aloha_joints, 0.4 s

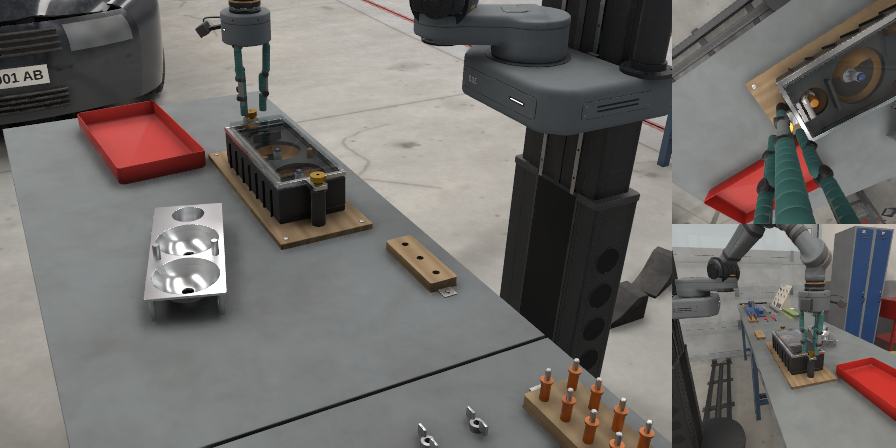R joints 28 21 44 93 -13 49 106, 471 -382 124, 1 0 -100, -22 98 -1, 37. Torso joints 867. Base. Camera 946 1074 667, -37 -80 -48, -91 42 0
[0.491, 0.358, 0.767, 1.627, -0.222, 0.861, 1.844, 0.29, 0.867, 0.000, 0.000, 0.000]

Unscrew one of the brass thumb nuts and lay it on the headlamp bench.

[0.413, 0.462, 0.804, 1.594, -0.224, 0.857, 2.347, 0.13, 0.867, 0.000, 0.000, 0.000]
